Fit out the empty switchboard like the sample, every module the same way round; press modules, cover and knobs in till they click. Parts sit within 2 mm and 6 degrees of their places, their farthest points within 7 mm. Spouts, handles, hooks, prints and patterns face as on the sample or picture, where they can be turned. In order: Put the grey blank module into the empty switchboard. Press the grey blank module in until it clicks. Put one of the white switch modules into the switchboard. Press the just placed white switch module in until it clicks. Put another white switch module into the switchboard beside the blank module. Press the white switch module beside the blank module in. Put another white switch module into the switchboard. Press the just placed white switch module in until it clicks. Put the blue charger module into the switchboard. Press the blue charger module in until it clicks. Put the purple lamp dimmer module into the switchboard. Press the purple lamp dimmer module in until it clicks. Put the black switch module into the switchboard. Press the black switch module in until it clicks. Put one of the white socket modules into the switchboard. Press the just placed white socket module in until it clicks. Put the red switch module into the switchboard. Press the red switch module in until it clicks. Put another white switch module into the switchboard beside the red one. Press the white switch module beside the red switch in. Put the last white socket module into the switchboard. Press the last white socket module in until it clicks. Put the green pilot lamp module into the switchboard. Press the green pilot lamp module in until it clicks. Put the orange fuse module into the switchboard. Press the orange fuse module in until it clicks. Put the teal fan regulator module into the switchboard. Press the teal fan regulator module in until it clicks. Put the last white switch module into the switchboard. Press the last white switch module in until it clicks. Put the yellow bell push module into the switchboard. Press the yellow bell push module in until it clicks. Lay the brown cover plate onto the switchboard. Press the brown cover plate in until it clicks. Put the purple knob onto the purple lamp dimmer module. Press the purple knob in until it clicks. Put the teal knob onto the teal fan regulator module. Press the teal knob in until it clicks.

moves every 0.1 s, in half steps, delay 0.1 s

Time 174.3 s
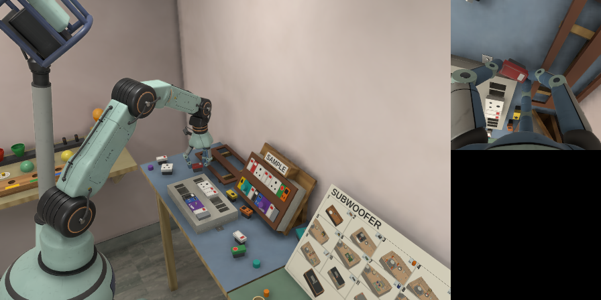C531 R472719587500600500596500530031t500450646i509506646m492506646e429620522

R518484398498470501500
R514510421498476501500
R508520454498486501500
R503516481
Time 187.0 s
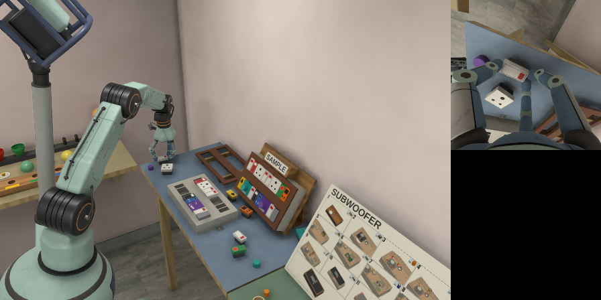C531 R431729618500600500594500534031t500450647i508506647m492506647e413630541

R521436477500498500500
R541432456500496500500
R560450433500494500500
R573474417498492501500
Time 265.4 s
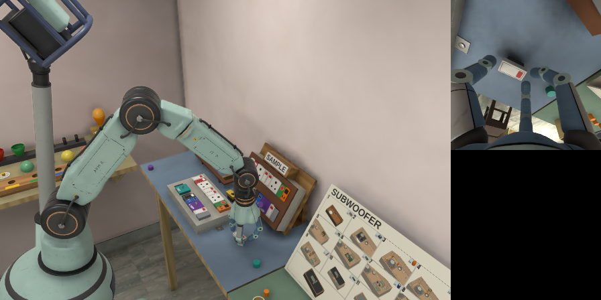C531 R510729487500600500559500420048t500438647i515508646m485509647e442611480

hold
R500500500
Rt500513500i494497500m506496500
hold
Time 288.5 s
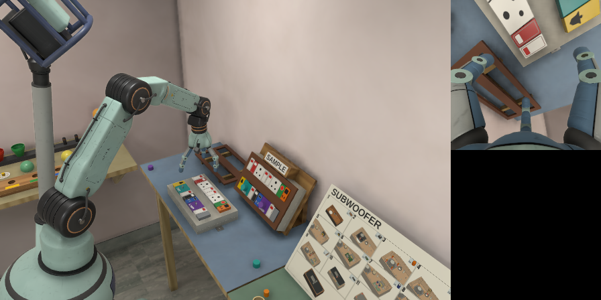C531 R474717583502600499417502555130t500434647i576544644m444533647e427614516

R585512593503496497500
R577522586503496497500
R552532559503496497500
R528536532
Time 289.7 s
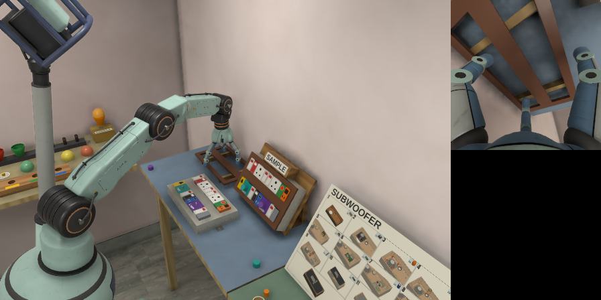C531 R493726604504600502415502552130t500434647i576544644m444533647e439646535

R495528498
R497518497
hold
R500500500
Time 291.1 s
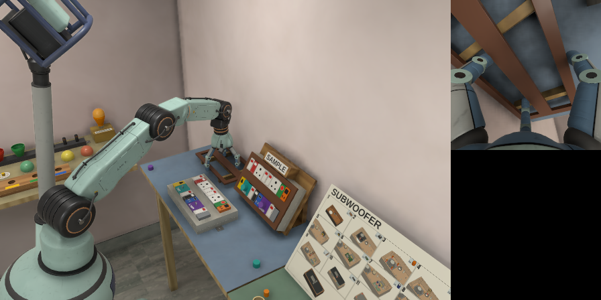C531 R492731604504600502415502552123t500434647i566538646m443532647e439647535

Rt500508498i488492502m502503499
Rt500510499i486490504m503504500
Rt500511500i485488505m505504500
hold
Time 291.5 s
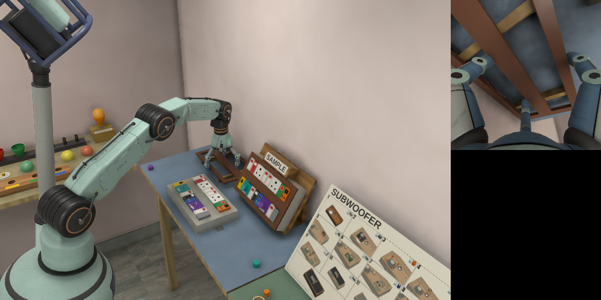C531 R492731604504600502415502552121t500437645i565539645m442533646e439647535

Rt500496503i497496502m501498501
Rt500492503i495493502m501496501
Rt500491502i492490502m502495501
Rt500495501i489490502m503497501
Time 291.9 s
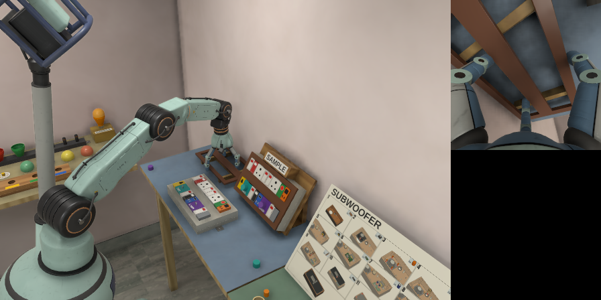C531 R492731604504600502415502552123t500432648i566537646m442531647e439647535

Rt500501500i487491502m504500500
Rt500507499i485495503m505505500
hold
hold
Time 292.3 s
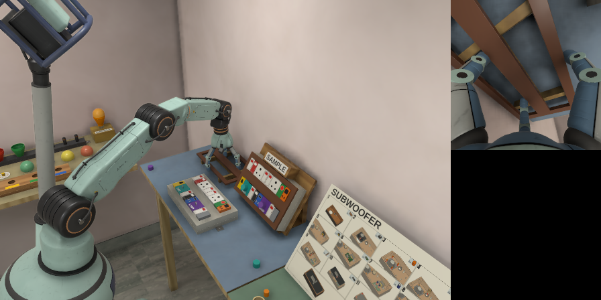C531 R492731604504600502415502552122t500430647i564534646m442528647e439647535

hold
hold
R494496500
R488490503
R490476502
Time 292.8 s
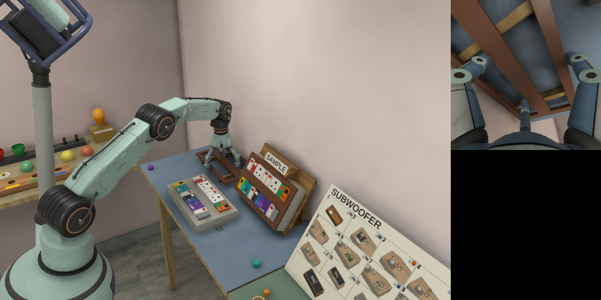C531 R492731604504600502415502552122t500433647i564537646m442531647e438645535

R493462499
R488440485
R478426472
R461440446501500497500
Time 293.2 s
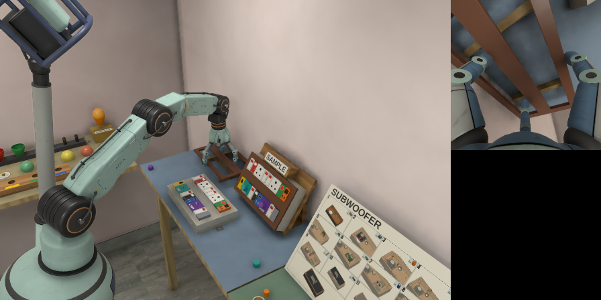C531 R490723603504600502415502552121t500433647i563537647m443532647e437640533

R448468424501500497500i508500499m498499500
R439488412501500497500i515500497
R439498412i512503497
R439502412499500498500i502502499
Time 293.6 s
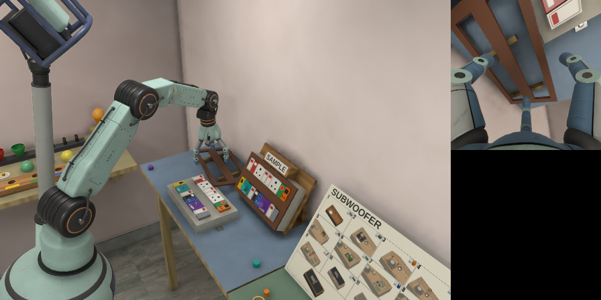C531 R480714589506600504415503552118t500435647i563535647m445532647e429619520

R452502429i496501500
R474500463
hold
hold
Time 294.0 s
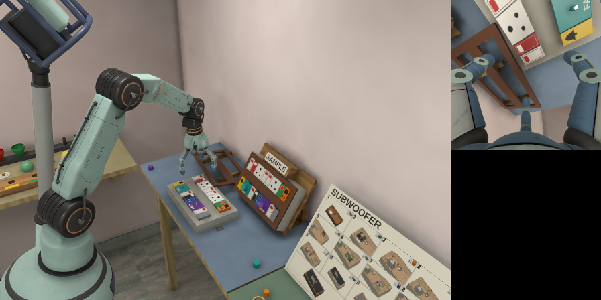C531 R470714575508600504415504552119t500436647i564537646m444532647e423608510

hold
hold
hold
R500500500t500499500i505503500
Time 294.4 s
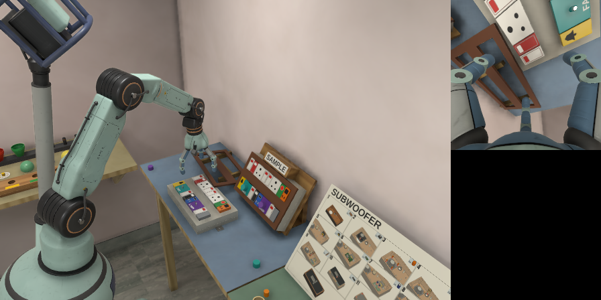C531 R470714575507600504415504552119t500436647i564537646m444532647e423608510

Ri506504500
Ri506504500
Ri507504498
Ri506503498
hold
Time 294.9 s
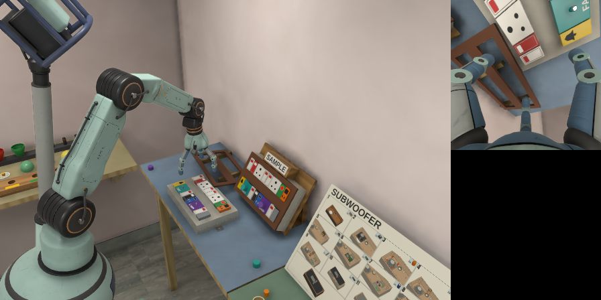C531 R470714575507600504415504552126t500435647i572541646m444532647e423608510

hold
hold
hold
R511492513499502503500
R528484528498504505500
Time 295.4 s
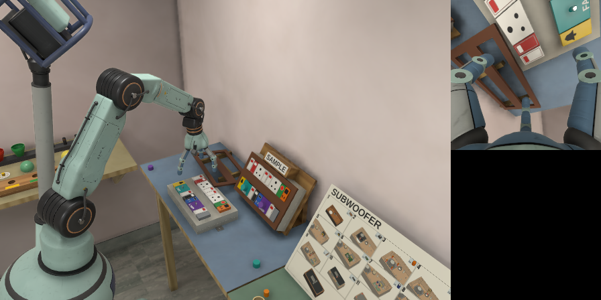C531 R471713576506600503415504553129t500434647i576543644m444532647e424609511

R552488550494508511500
R570498567491512514500
R572520573491512516500
R565540565494510513500
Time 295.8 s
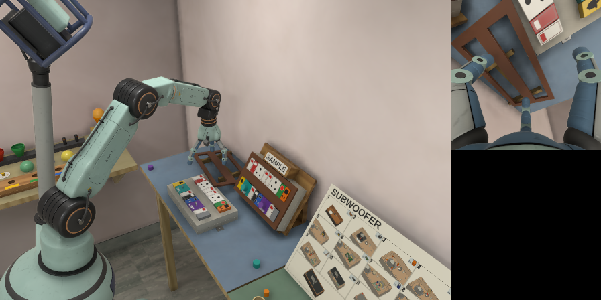C531 R482712587498600498418500558129t500434647i576543644m444532647e431619520

R542548541497508508500
R517544517
R504526505
hold
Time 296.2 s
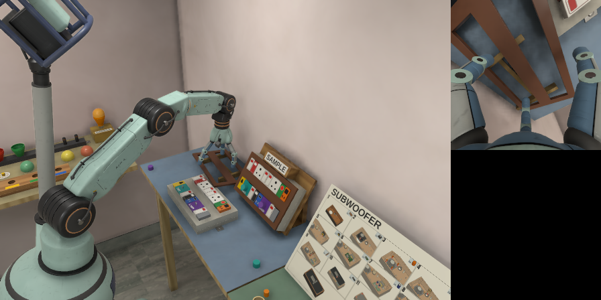C531 R489721594493600496421497561129t500434647i576543644m444532647e440640530

hold
hold
R497512499501500502500
R495526498
R494530496
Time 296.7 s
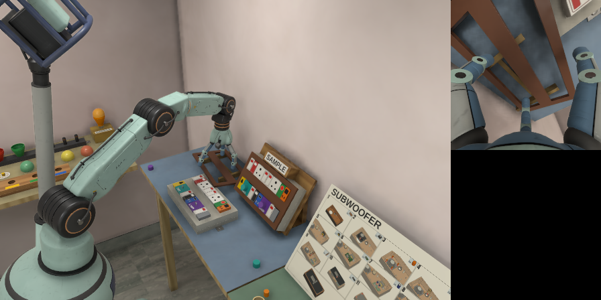C531 R489723594493600496421496561129t500434647i576543644m444532647e440640531

R494526496
R497514497
hold
hold
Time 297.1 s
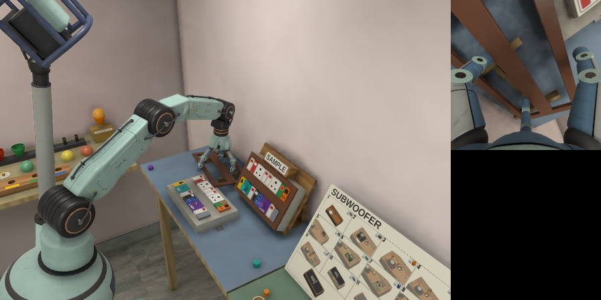C531 R488728593492600496421496561129t500435647i576543644m444532647e440641531

Ri494497503
Ri493496502
hold
Ri495497501
Ri494497500
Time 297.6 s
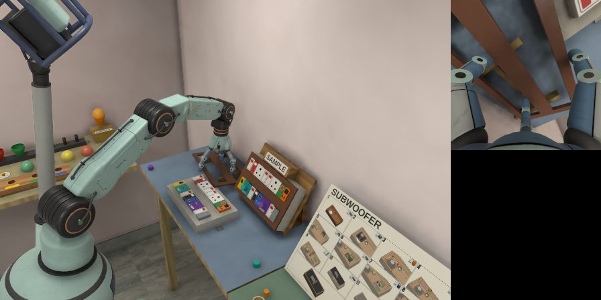C531 R488728593492600496421496561124t500435647i569540646m444532647e440641531

hold
Ri495497500m499501500
Rt500501499i492496500m500502499
Rt500504499i490494501m500503499
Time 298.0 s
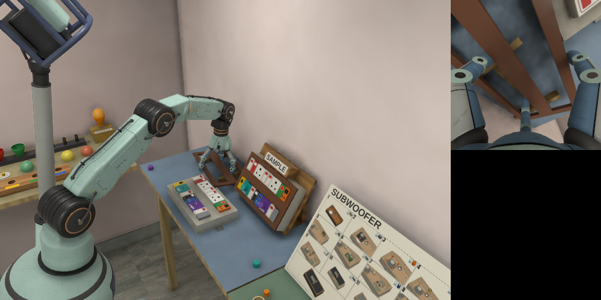C531 R488728593492600496421496561123t500434647i566538646m443532647e440641531

Rt500506499i486492502
Rt500508499i483489503m503504500
Rt500509499i480486504m504504501
Rt500509500i483486504m506503501
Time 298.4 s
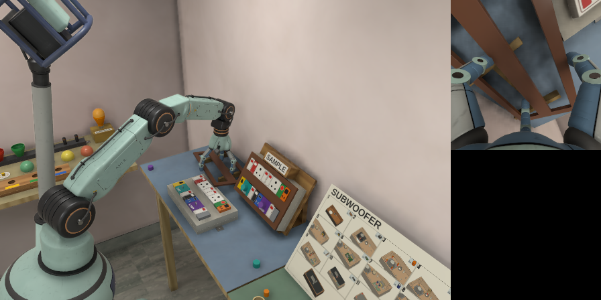C531 R488728593492600496421496561121t500437645i564539645m442533646e440641531

Rt500510502i484485505m508502502
Rt500509503i485483505m509502502
Rt500508503i484481504m510501501
Rt500507503i481480504m509499501
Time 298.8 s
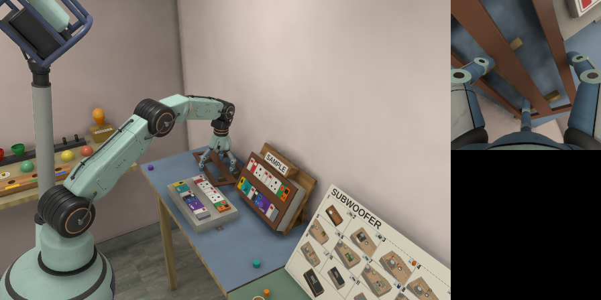C531 R488728593492600496421496561120t500438646i566538646m443534647e440641531

Rt500506502m507498500
hold
hold
hold
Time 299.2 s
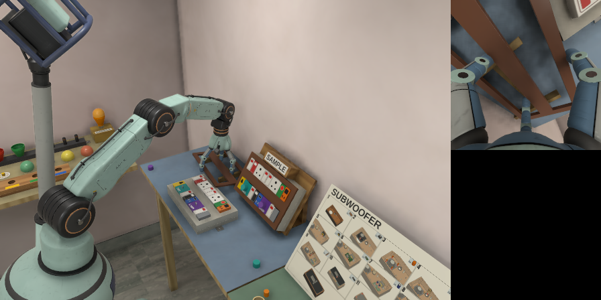C531 R488728593492600496421496561120t500435648i567535646m445532647e440641531

hold
R498498501
R500494500
R500490500
R500488500
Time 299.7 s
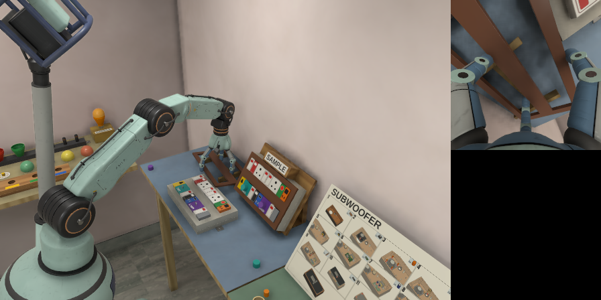C531 R488727593492600496421496561120t500434648i567534646m445531647e440640530

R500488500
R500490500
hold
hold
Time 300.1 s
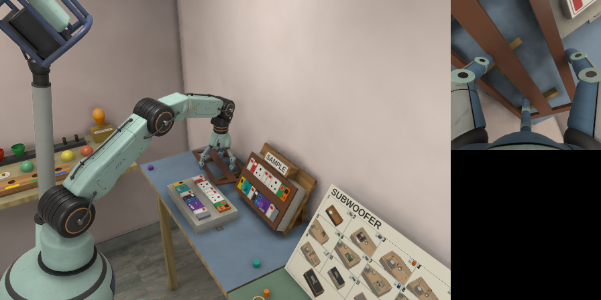C531 R488725593492600496421496561120t500434648i567534646m445531647e440640530

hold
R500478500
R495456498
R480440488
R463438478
